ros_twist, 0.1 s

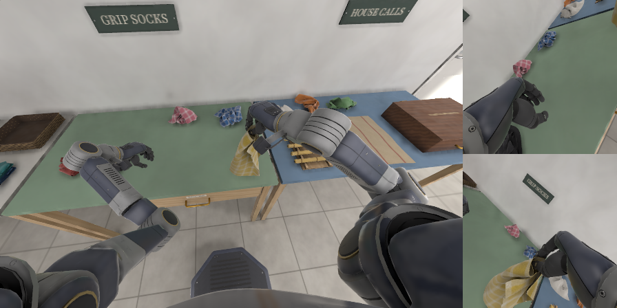R 462 -112 1156, 40 16 -90, 84 33 43, 0, tips 17 38 125, 21 51 126, 8 49 127, -13 47 122, -28 49 109. L 532 306 943, 8 -4 -100, -88 47 -9, 21, tips 15 -29 124, 21 -65 125, 4 -65 125, -13 -65 122, -27 -68 109. Base. Camera 108 -9 1491, 61 -7 -79, -12 -99 0

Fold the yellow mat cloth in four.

right_twist: {linear: {x: -0.020, y: 0.015, z: 0.013}, angular: {x: -0.09, y: 0.02, z: 0.06}}
right_gripper: {position: 0.000}
right_thumb: {thumb_x: 0.000, thumb_y: 0.000, thumb_z: 0.000}
right_index: {index_x: 0.000, index_y: 0.000, index_z: 0.000}
right_middle: {middle_x: 0.000, middle_y: 0.000, middle_z: 0.000}
right_ring: {ring_x: 0.000, ring_y: 0.000, ring_z: 0.000}
right_little: {little_x: 0.000, little_y: 0.000, little_z: 0.000}
left_twist: {linear: {x: 0.000, y: 0.000, z: 0.000}, angular: {x: 0.00, y: 0.00, z: 0.00}}
left_gripper: {position: 0.021}
left_thumb: {thumb_x: 0.000, thumb_y: 0.000, thumb_z: 0.000}
left_index: {index_x: 0.000, index_y: 0.000, index_z: 0.000}
left_middle: {middle_x: 0.000, middle_y: 0.000, middle_z: 0.000}
left_ring: {ring_x: 0.000, ring_y: 0.000, ring_z: 0.000}
left_little: {little_x: 0.000, little_y: 0.000, little_z: 0.000}
cmd_vel: {linear: {x: 0.000, y: 0.000}, angular: {z: 0.00}}
